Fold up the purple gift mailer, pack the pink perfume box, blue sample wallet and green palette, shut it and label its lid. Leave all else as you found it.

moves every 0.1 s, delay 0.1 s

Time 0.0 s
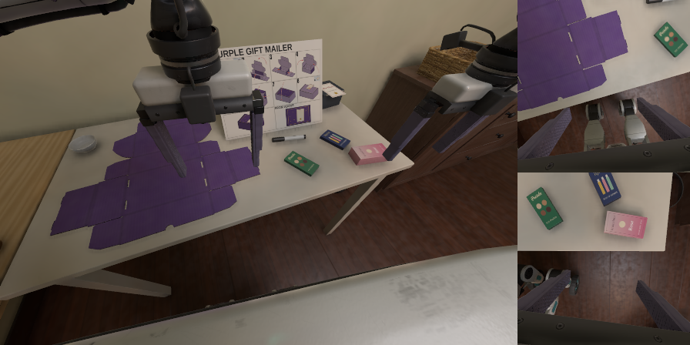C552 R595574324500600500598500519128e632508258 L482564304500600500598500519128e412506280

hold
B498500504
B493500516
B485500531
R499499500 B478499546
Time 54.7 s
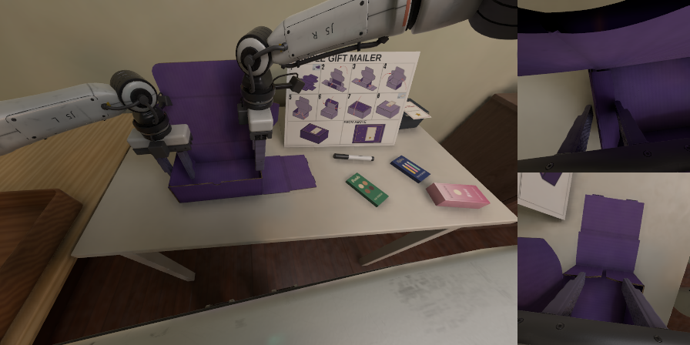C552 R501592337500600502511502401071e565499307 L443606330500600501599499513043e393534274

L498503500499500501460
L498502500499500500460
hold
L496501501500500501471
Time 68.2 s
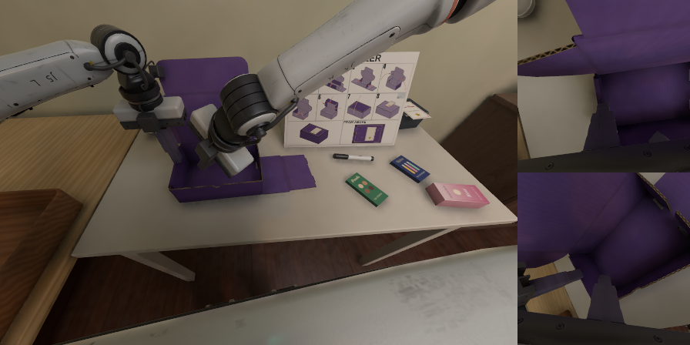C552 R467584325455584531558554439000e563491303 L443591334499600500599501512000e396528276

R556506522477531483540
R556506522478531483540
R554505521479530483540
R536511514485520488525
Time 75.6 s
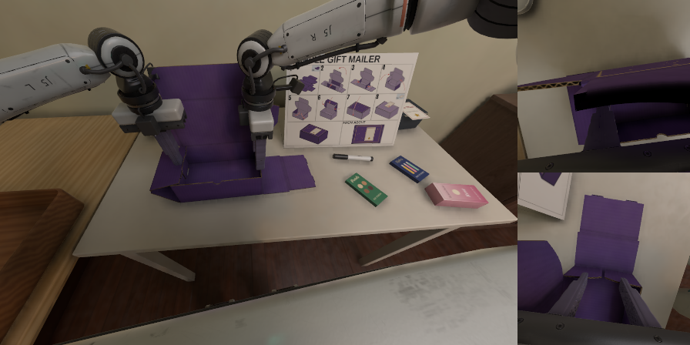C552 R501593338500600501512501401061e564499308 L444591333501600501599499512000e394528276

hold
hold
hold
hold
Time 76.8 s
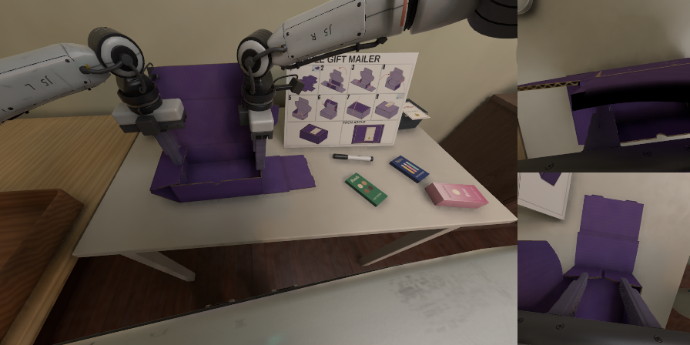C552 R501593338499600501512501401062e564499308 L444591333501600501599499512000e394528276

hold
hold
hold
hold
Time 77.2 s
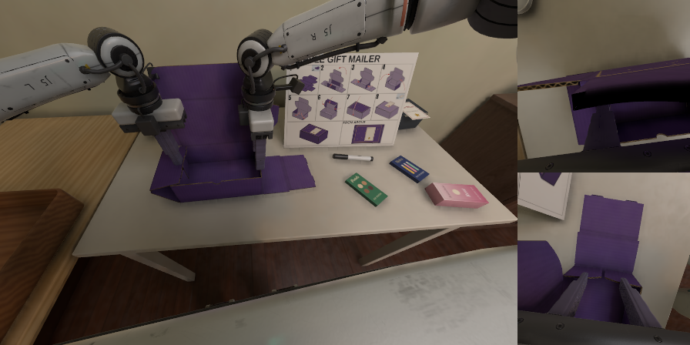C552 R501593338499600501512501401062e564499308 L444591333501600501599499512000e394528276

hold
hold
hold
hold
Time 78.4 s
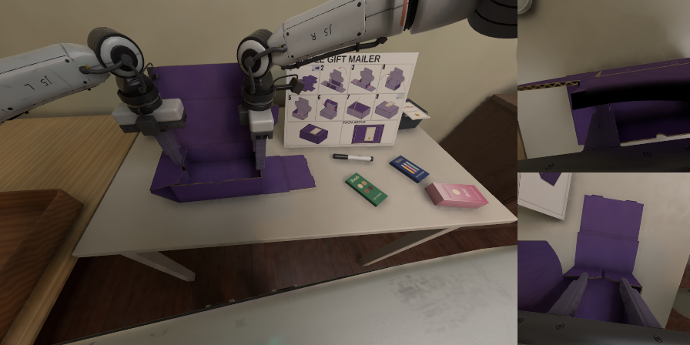C552 R501593338499600501512501401062e564499308 L444591333501600501599499512000e394528276

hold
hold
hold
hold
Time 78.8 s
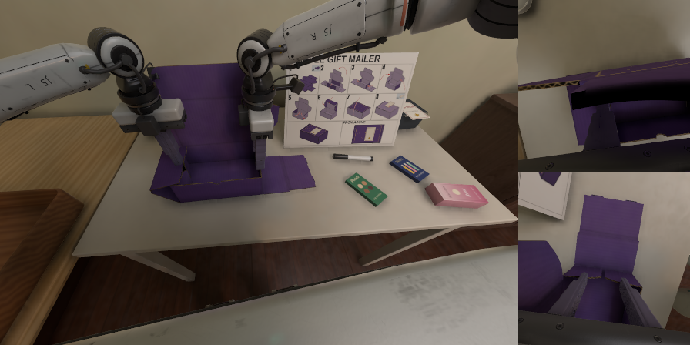C552 R501593338499600501512501401062e564499308 L444591333501600501599499512000e394528276

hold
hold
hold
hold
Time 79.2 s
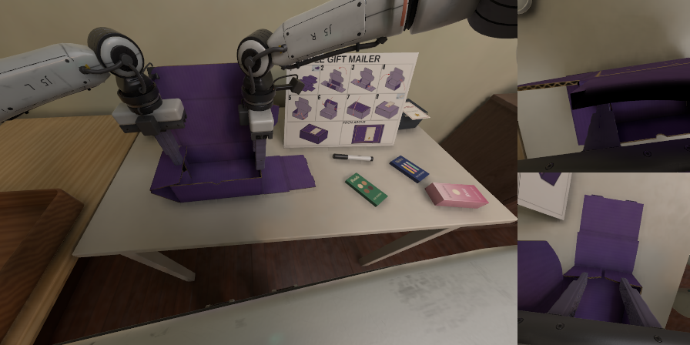C552 R501593338499600501512501401062e564499308 L444591333501600501599499512000e394528276

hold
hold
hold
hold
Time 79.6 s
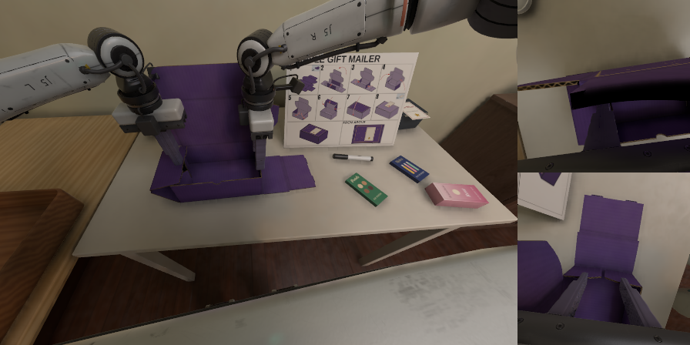C552 R501593338499600501512501401062e564499308 L444591333501600501599499512000e394528276

L497515501
L496502500499500500540
L492489499500500494500
R502512501500500499509 L486480497502500486540
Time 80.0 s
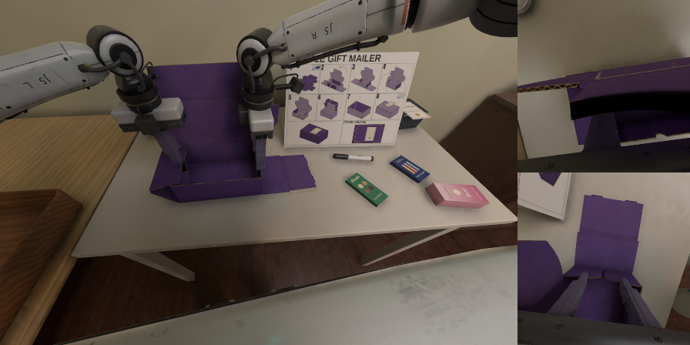C552 R501592337500600500512500401061e565499307 L444590332502600500599498512000e394528275

L482485496503500481540
R501511501 L478498496502500478540
L478509497502500477524
L480514498502500479500e479518469
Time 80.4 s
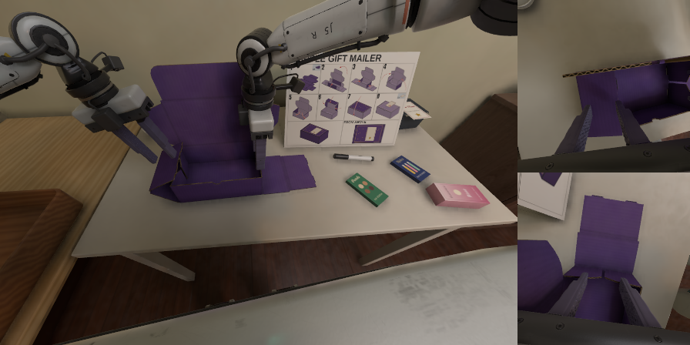C552 R501592337500600501512501401067e565498307 L436584329528596503595472512055e382531262

L488511499501500487500
L496505501
hold
L500502501500500501500
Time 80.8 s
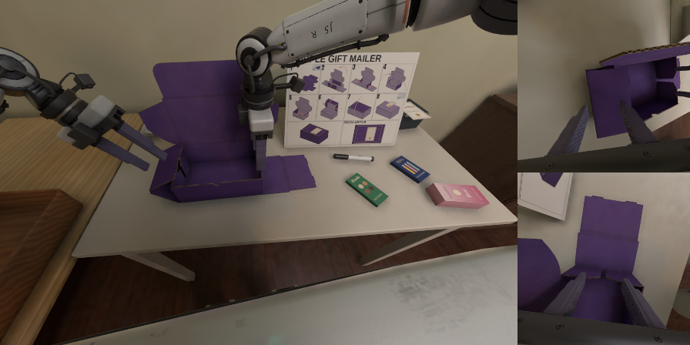C552 R501592337500600501512501401069e564498307 L431588329547588506587452511060e376537254

hold
hold
hold
hold
L503514502500500493500
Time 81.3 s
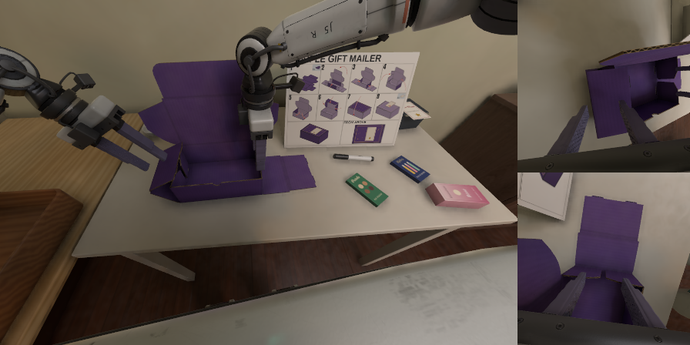C552 R501592337500600501512501401069e564498307 L430588328547588506588453511060e376537254

L507525503501500488500
L510518503501499491500
L514503503
L517496504500500502500
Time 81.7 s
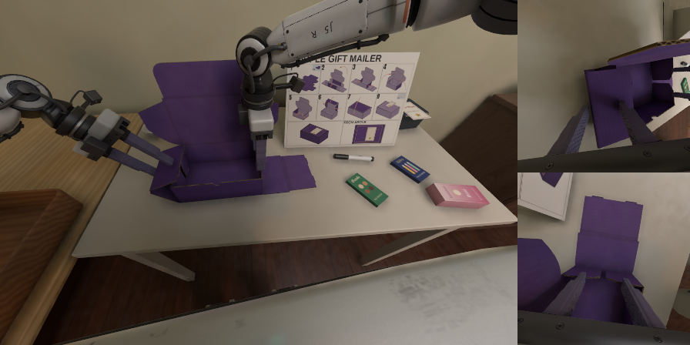C552 R501592337501600501512501401069e565498307 L434594329557582507581443510060e376542252

L518496504499500506500
L519497503499500510500
L517500503498500512492
L510506503498500513500
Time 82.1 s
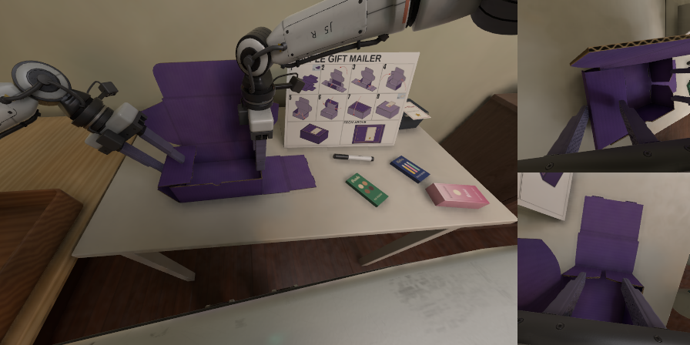C552 R501592337500600501512501401069e564498307 L442592330547588507587452511060e378539257

L503511502498500513482
L498513501498500513500
L498514501498500514500e511490514
L501519501498500516500
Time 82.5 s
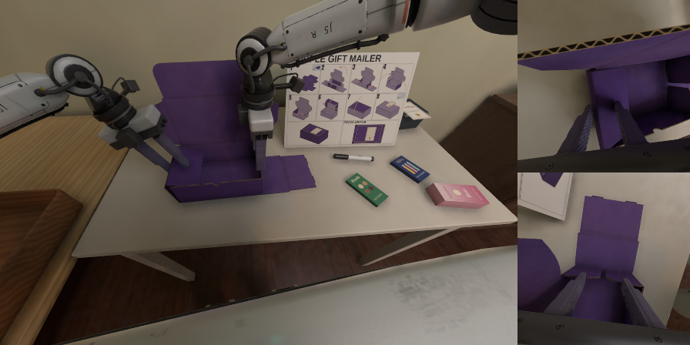C552 R501592337500600501512501401069e564498307 L443595330531595504594469512043e383536264

L503526502497500518500
L500529501496500517500
R502512500 L497519501498500514500
L494514500499500508500
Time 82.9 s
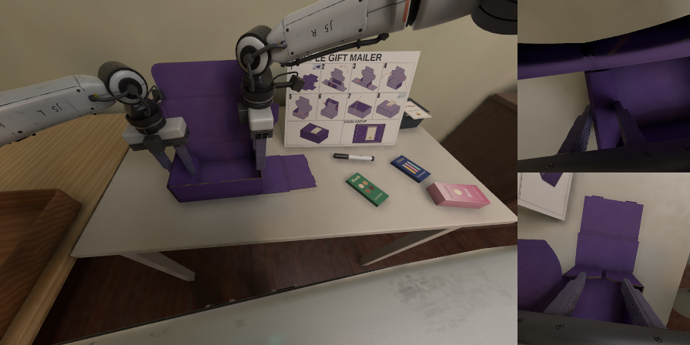C552 R501592337500600501512501401069e564498307 L445602330507600501599493512042e392533273

L493509500
L495505500
L499503501500500500500
hold
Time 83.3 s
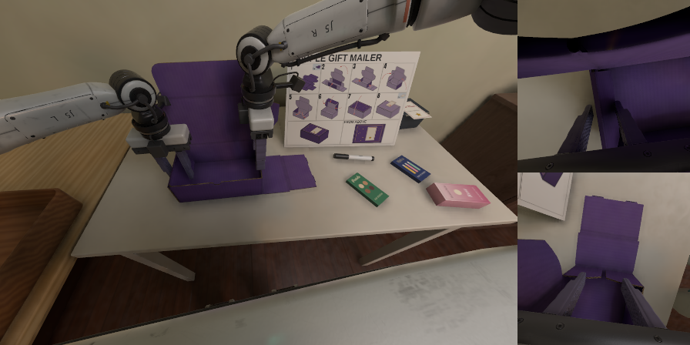C552 R501592337500600501512501401069e565498307 L442606330500600500599500512042e393533274

L500501501500500500460
L500501501500500500460
L500501501500500500460
hold
hold
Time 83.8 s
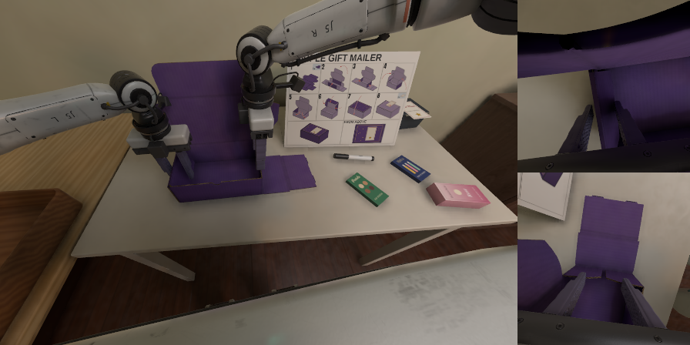C552 R501592337500600501512501401069e565498307 L442606330500600500599500512030e393533274

L499501501500500500481
L502500501500500500500
hold
hold
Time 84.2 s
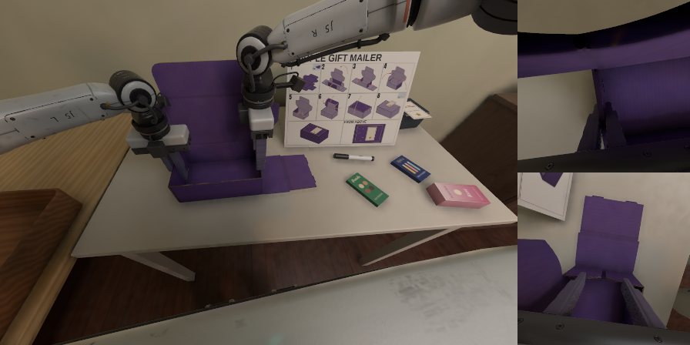C552 R501592337500600501512501401069e565498307 L442606330499600500599501512008e393533274

L502500501
L501499501
L500498501
L500497501
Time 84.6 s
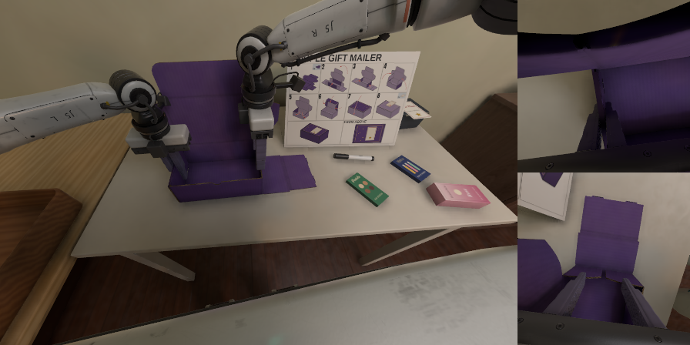C552 R501592337500600501512501401069e565498307 L442606330499600500599501512008e393533274

L499498501
hold
L499504501
L499509501
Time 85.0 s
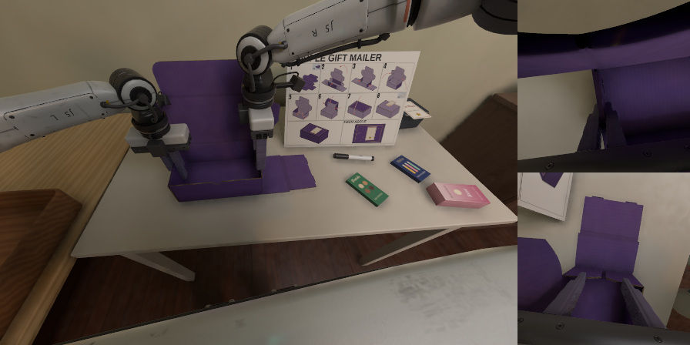C552 R501592337500600501512501401069e565498307 L442606330499600500599501512008e393533274

L499512501
L499515501
L499518501
L499521501
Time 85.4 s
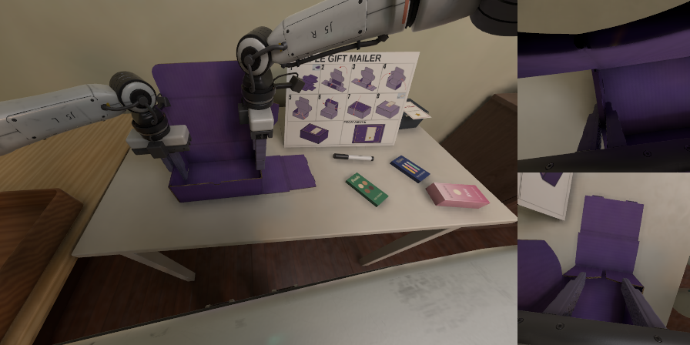C552 R501592338500600501512501401069e564499307 L441607331500600500599500512008e393534274

hold
hold
hold
L499514500
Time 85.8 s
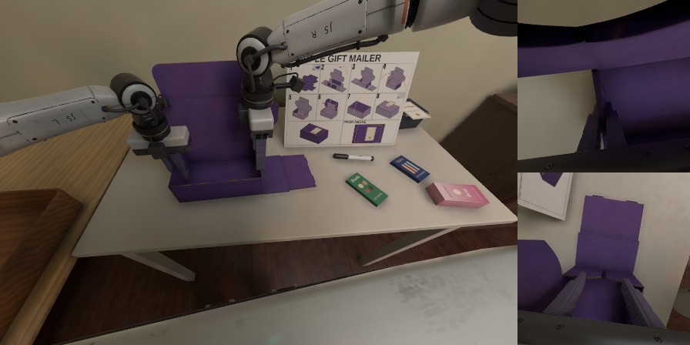C552 R501592338500600501512501401069e564499308 L441607331500600501599500512009e393534274

L500509500498500500513
L500508500
hold
hold
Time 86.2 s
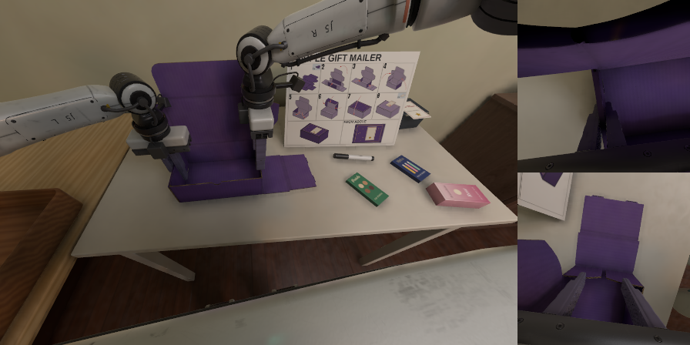C552 R501592337500600501512501401069e565498307 L442607330500600501599500512016e393534274

hold
hold
L499501501500500500500
hold
hold
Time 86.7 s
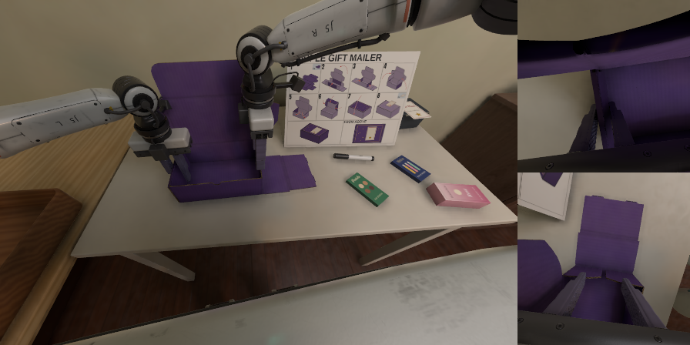C552 R501592337500600501512501401069e565498307 L442609330500600500599500512022e393535274

L500501501
hold
L500500501500500500504
L500495501
L501487501
L501475501
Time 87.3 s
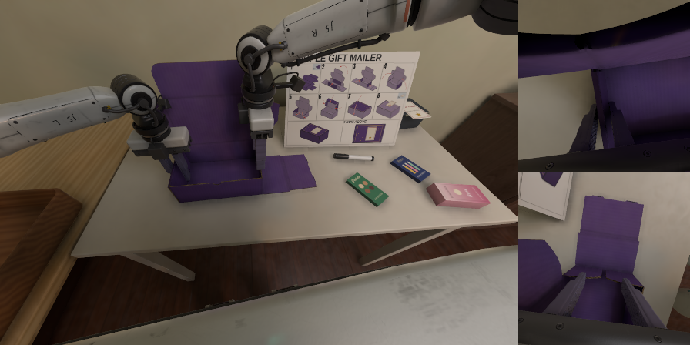C552 R501592337500600501512501401069e565498307 L442607330500600500599500512022e393534273

L500465501
L500460502
L500462504499500500474
L503477505
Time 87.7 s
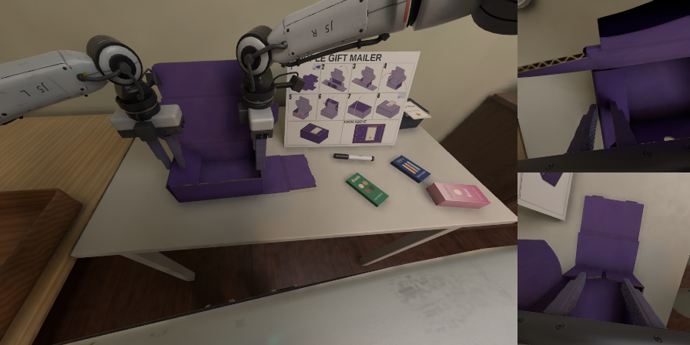C552 R501592337500600501512501401069e565498307 L442591330500600501599500512026e393528273

L505493505
L503503503
L501505502
L500505501
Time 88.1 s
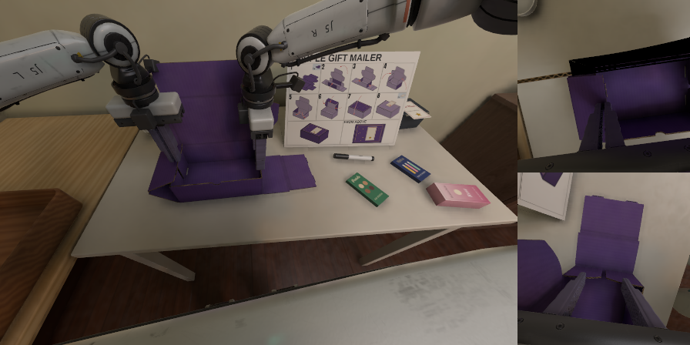C552 R501592337500600501512501401069e565498307 L443588332500600500599500512000e395525275

hold
hold
hold
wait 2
L495493499501500492540
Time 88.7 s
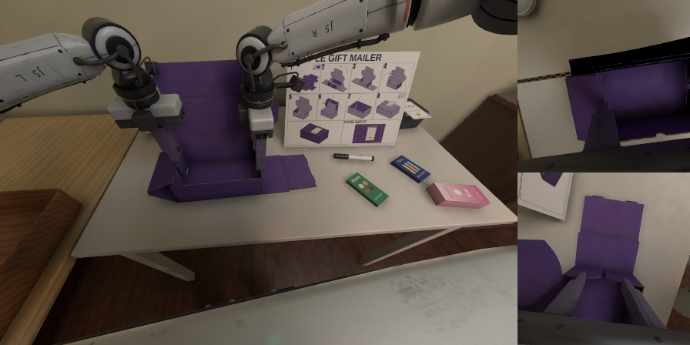C552 R501592337500600501512501401069e565498307 L443588332500600500599500512000e395526275

L488486497502500484540
L481489496502500480540
L478498496502500478540
L478508497502500477540
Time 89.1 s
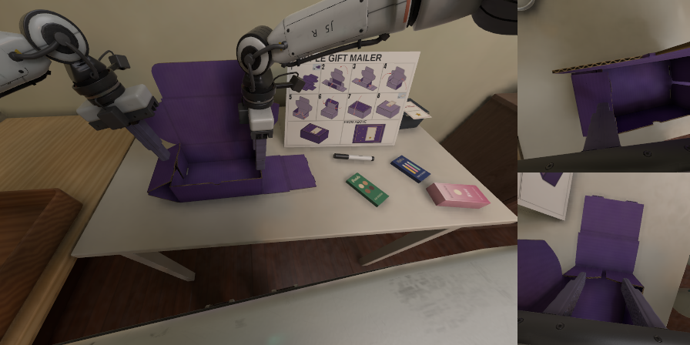C552 R501592337500600501512501401069e565498307 L437584330524597503596476512005e385528266

L481515498502500478540
L492523500502499481522e486518476
L503526502502499485500e493516486
L511516502501500491500e499513496
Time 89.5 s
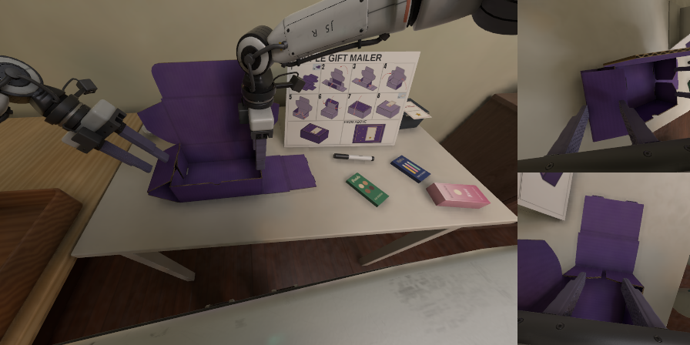C552 R501592337500600501512501401069e565498307 L431590329550586506586449511060e376537253

L517505502e502506502
R500512499 L524501503499501502500
L528502503499501505500
L529505504499500508500
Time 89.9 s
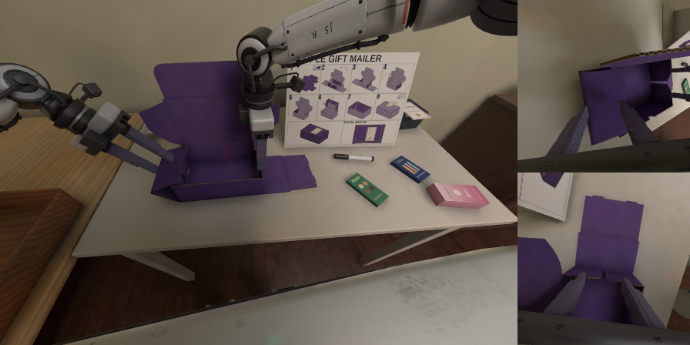C552 R502592338501600501512501401070e565498307 L434591330554584507583445511061e376539254

L527510504498500510492
L519517503498500511500
L510524502498501512482
L505529501498501512500
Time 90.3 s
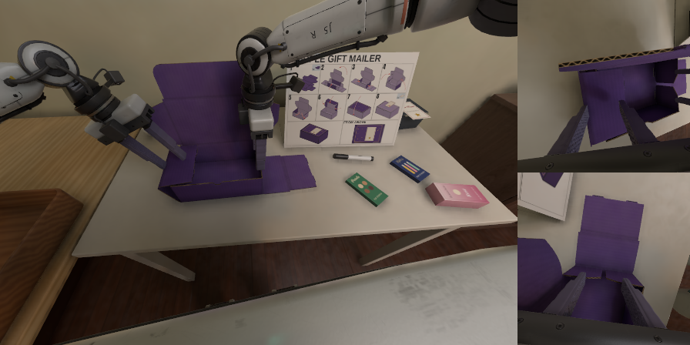C552 R501592338500600501512501401070e564499308 L442589331536593505592463512059e381535262

L505532501498501511500
L510538501498501512500
L512544502497501514500
R499503504 L499503504499500500500
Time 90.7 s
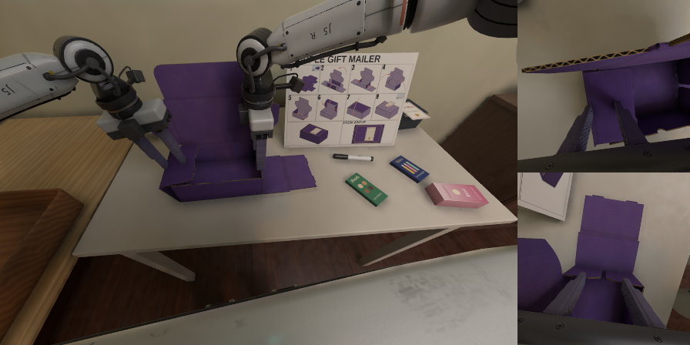C552 R501592338500600501512501401070e564499308 L441591332513599503598487513043e387531269

R499503504499500500500 L499503504500500496500
R500504503
hold
R500505500 L501505500
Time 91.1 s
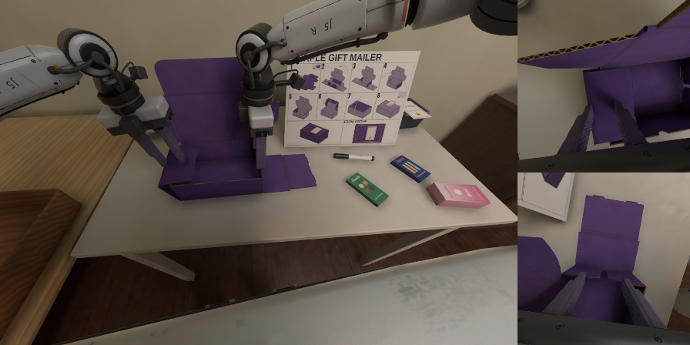C552 R501591338500600501512501401071e564498307 L441590331512599502598488513042e389529270

hold
hold
hold
R501508499 L502497499500501492514
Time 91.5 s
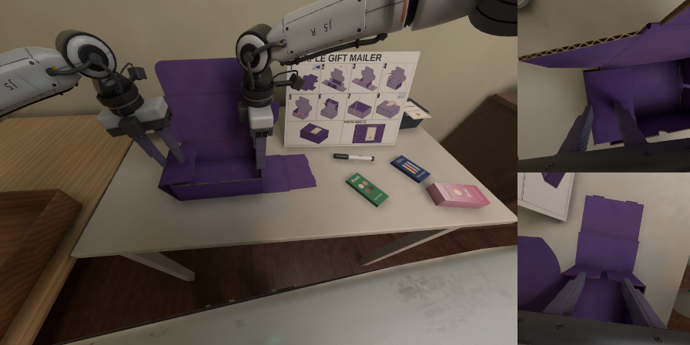C552 R501591338500600501512501401071e564499307 L441591331513599503598487513042e388529269

R502511499 L501489497501501484524
R503514498 L489488497502500481500
R503517497 L479492497502500482500
R503518497 L474503497502500483500
